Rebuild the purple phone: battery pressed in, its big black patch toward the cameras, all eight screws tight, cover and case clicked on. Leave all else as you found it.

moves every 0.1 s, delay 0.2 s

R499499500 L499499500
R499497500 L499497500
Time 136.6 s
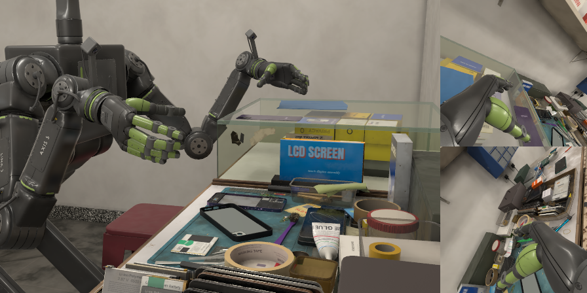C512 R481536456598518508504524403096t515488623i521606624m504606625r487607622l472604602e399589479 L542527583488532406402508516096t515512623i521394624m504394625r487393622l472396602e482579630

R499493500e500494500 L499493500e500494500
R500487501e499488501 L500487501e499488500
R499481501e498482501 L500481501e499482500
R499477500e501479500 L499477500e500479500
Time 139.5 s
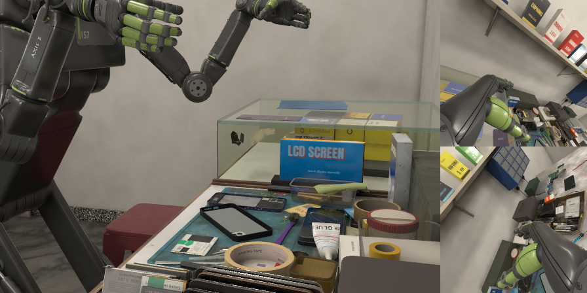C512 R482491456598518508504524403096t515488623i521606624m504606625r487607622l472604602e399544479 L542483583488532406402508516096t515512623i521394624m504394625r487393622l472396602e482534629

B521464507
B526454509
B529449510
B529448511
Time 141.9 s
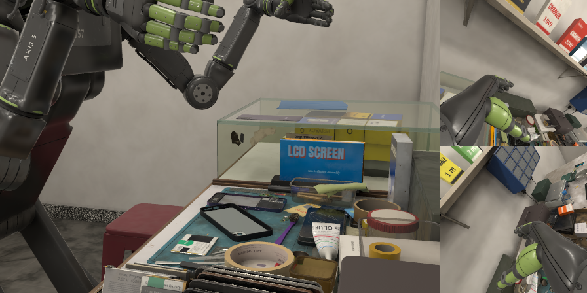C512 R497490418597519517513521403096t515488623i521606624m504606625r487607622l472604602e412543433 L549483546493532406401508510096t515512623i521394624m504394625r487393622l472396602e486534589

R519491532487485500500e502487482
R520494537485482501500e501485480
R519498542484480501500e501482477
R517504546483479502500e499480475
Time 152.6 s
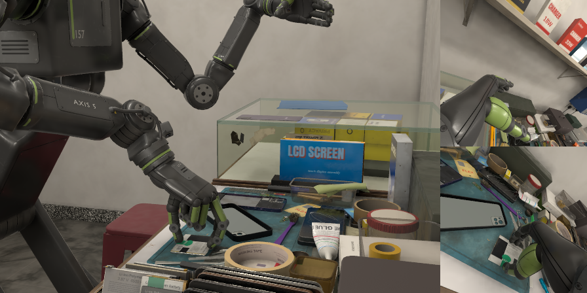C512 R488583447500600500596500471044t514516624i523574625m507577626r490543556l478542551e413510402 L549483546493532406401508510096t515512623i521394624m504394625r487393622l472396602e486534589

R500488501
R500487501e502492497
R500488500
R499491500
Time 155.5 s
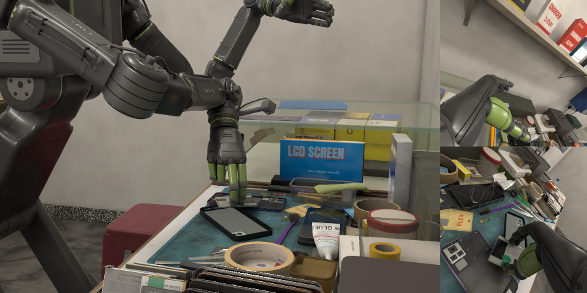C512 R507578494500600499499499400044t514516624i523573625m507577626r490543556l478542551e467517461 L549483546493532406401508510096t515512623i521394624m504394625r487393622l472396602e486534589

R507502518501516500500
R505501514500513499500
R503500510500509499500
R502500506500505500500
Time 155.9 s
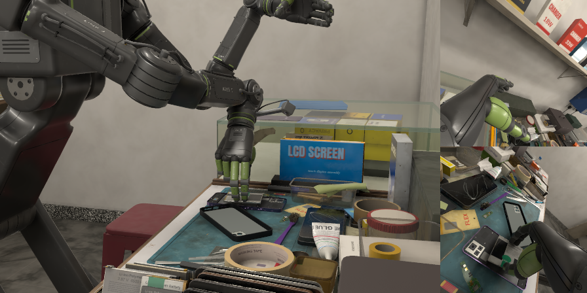C512 R511580503500600500474500403044t514516624i523573625m507577626r490543556l478542551e469516473 L549483546493532406401508510096t515512623i521394624m504394625r487393622l472396602e486534589

R500500503
R499499500
R498498499501500499500
hold
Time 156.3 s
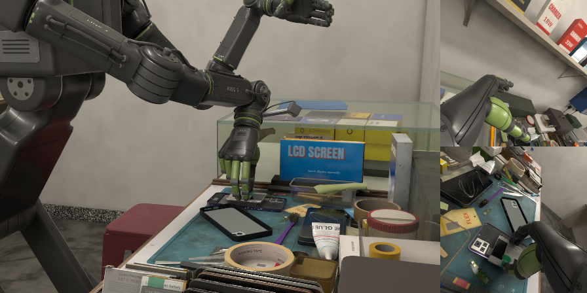C512 R513580506500600499466499406044t514516624i523573625m507577626r490543556l478542551e469515480 L549483546493532406401508510096t515512623i521394624m504394625r487393622l472396602e486534589

R499499499500500500500
hold
hold
hold
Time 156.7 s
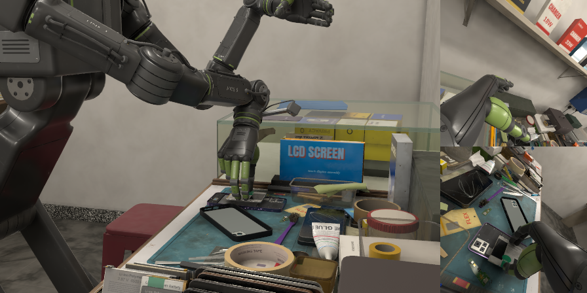C512 R513580506500600500465500406044t514516624i523573625m507577626r490543556l478542551e469515479 L549483546493532406401508510096t515512623i521394624m504394625r487393622l472396602e486534589

hold
hold
R498498499
hold
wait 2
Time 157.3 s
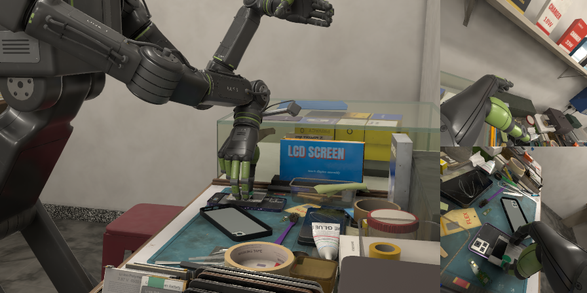C512 R513580506500600500466500406044t514516624i523573625m507577626r490543556l478542551e469515479 L549483546493532406401508510096t515512623i521394624m504394625r487393622l472396602e486534589

R497499498
R495499497
R493499496e501499492
R491499495e502498490
R492499496500499500500e500499491
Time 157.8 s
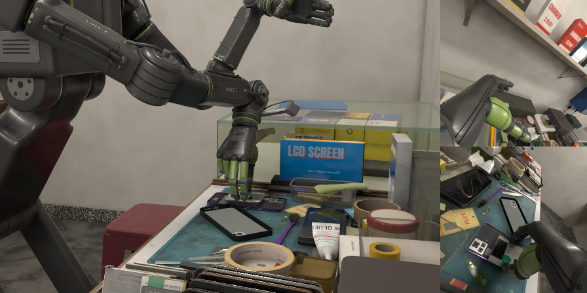C512 R511580505500600500466500406044t514516624i523573625m507577626r490543556l478542551e469516477 L549483546493532406401508510096t515512623i521394624m504394625r487393622l472396602e486534589

R494499497e500499494
R496499498
R498498499
hold
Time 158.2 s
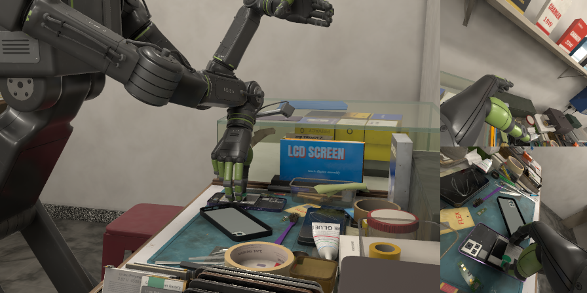C512 R509580504500600500466500406044t514516624i523573625m507577626r490543556l478542551e469515473 L549483546493532406401508510096t515512623i521394624m504394625r487393622l472396602e486534589

hold
R499500499
hold
R499502499
R499503500
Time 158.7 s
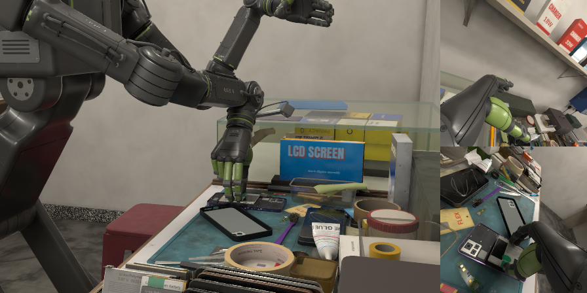C512 R509581504500600500466500406044t514516624i523573625m507577626r490543556l478542551e469515473 L549483546493532406401508510096t515512623i521394624m504394625r487393622l472396602e486534589

R499503500
R499502499
R499502499
hold
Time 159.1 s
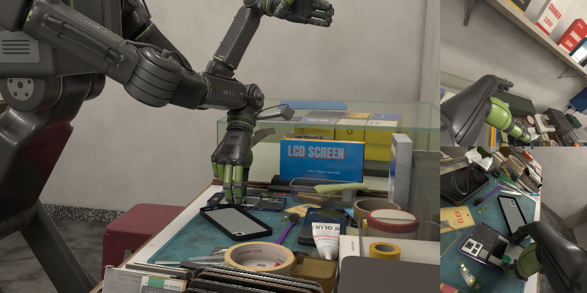C512 R509582504500600500466500406044t514516624i523573625m507577625r490543556l478542551e469516474 L549483546493532406401508510096t515512623i521394624m504394625r487393622l472396602e486534589

hold
hold
R498503499
R498505499
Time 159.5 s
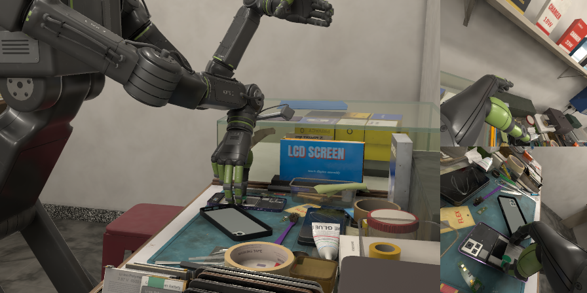C512 R509582504500600500466500406044t514516624i523573625m507577625r490543556l478542551e469516474 L549483546493532406401508510096t515512623i521394624m504394625r487393622l472396602e486534589

R498507499
R499508499
R499510499
R498511499
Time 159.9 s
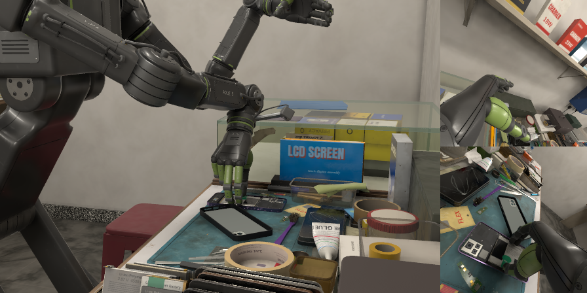C512 R509582504500600499466499406044t514516625i523573625m507576625r490543556l478542551e469516475 L548483546493532406401508510096t515512623i521394624m504394625r487393622l472396602e486534589

R498512499
hold
hold
hold
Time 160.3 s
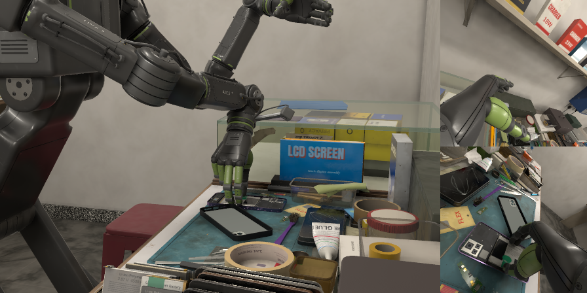C512 R509582504500600499466499406044t513516624i523573625m507576625r490543556l478542551e469516475 L548483546493532406401508510096t515512623i521394624m504394625r487393622l472396602e486534589

hold
hold
hold
R498509499
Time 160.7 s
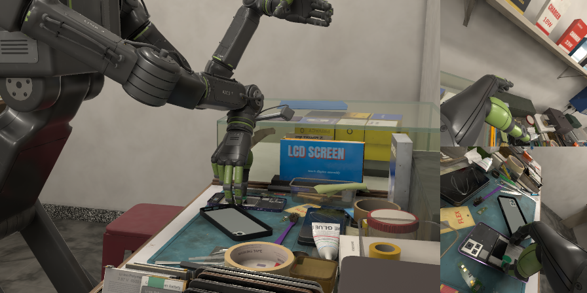C512 R509582504500600499466499406044t513516624i523573625m507576625r490543556l478542551e469516475 L548483546493532405401509510096t515512623i521394624m504394625r487393622l472396602e486534589

R498505499
R498502500
R498499500
R498498500
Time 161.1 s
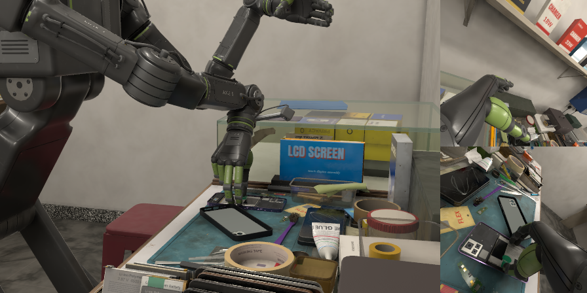C512 R509582504500600499466499406044t514516625i523573625m507576625r490543556l478542551e469516475 L549483546493532406401508510096t515512623i521394624m504394625r487393622l472396602e486534589

R498498499
R498497499
hold
R499497500
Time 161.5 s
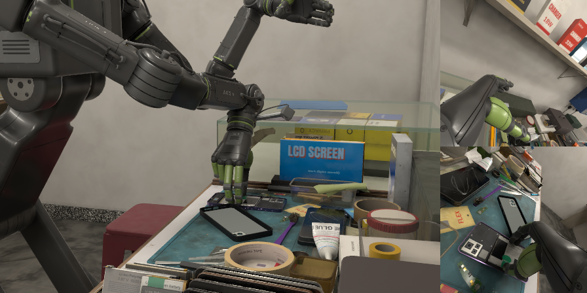C512 R509582504500600500466500406044t514516625i523573625m507576625r490543556l478542551e468516474 L549483546493532406401508510096t515512623i521394624m504394625r487393622l472396602e486534589

hold
hold
hold
hold
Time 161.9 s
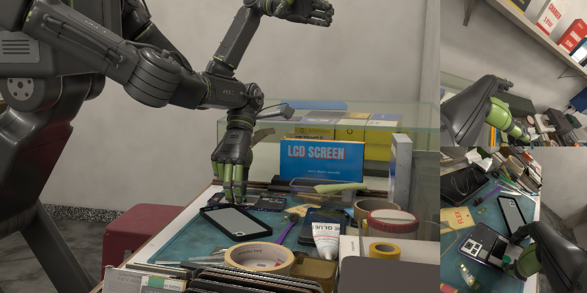C512 R509581504500600500466500406044t514516625i523573625m507576625r490543556l478542551e469516474 L549483546493532406401508510096t515512623i521394624m504394625r487393622l472396602e486534589

R499500499
R499502499
hold
R498500500
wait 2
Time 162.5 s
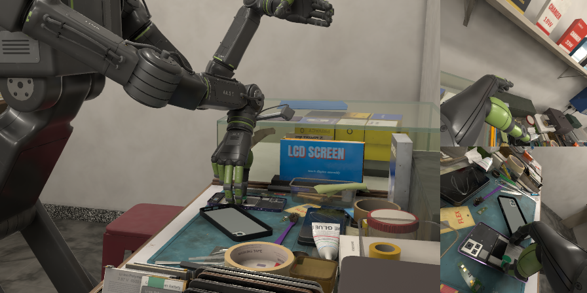C512 R509582504500600500466500406044t514516625i523573625m507576625r490543556l478542551e468516474 L549483546493532406401508510096t515512623i521394624m504394625r487393622l472396602e486534589

Rm499488497r500500499
Rt502518496i499493498m499490497r500499501l501500501
Rt502509499i500499500m499496499r500500503l501500503
Rt501502500i500504500m499501500r500497506l500499505
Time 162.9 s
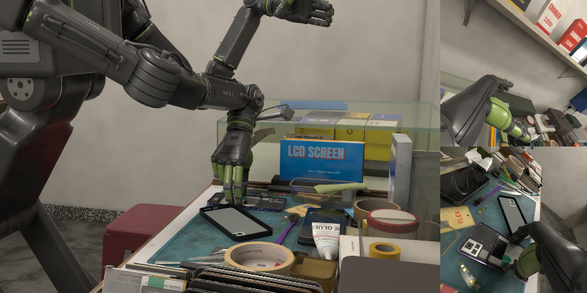C512 R509582504500600499466499406044t514516625i523573625m507576625r490543556l478542551e468516474 L549483546493532406401508510096t515512623i521394624m504394625r487393622l472396602e486534589

Rt501500500i501505500m499502500r500498507l501498507
Rt501500500
Rr500500504l501499503
hold
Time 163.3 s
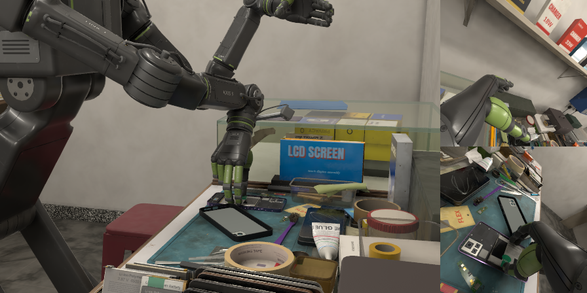C512 R509582504500600500467500406046t515516624i524577625m506578625r490540563l478540557e468516474 L549483546493532406401508510096t515512623i521394624m504394625r487393622l472396602e486534589

R499499499t501499500l500500501
R499497499
R499495499i500501501
R499495499
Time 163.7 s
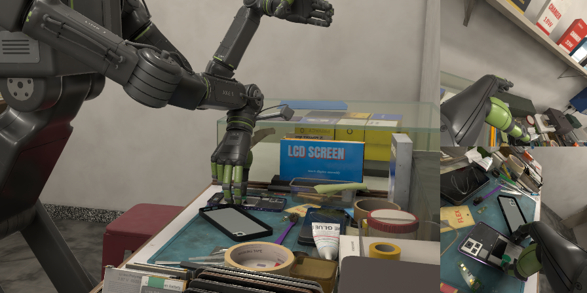C512 R509582504500600500466500406047t515516624i524577625m506578625r490540566l479539559e468516474 L549483546493532406401508510096t515512623i521394624m504394625r487393622l472396602e486534589

R499495499
Rt499500500
hold
Ri500500499
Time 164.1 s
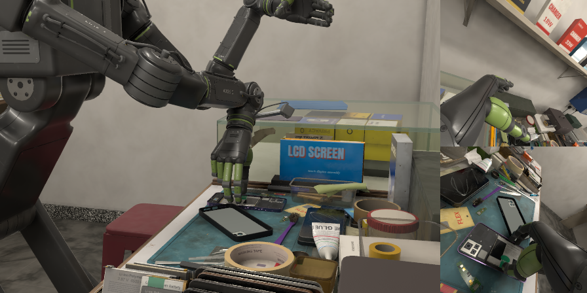C512 R509580504500600500466500406048t516515624i524578626m506578625r490540566l479539560e469516474 L549483546493532406401508510096t515512623i521394624m504394625r487393622l472396602e486534589

hold
Rt500504500i500495500m500497500
Rm500495500
Rt501508499i499497500m500497500r500500499l500500499
Rt500505500i500494500m500495500r500499500l501500500
Rm500495500r500500501
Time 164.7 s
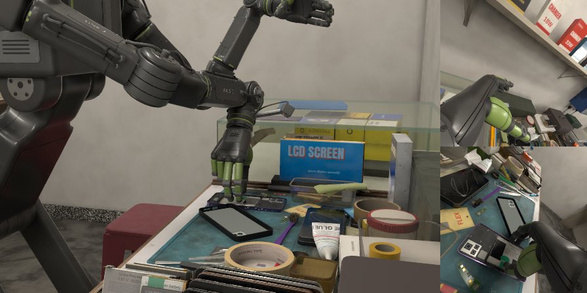C512 R509580504500600500466500406042t515518624i524574626m506576625r490540566l479539560e469516474 L549483546493532406401508510096t515512623i521394624m504394625r487393622l472396602e486534589

Rt500502500i500495500r500500501
Rt500504500m500496500
Rt500507499i499496499m500497499r500500499l500500499
Rt500501500i500499500m500498500l499500500
